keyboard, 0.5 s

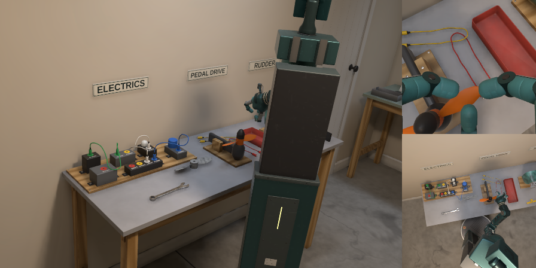R 341 730 1940, -10 78 61, 92 31 -25, 24, tips 0 -21 137, 18 10 137, -18 10 137. Base. Camera 1773, 4 41 91, 100 -9 0

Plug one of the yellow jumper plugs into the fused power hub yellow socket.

> f1 B 125 12 11.1
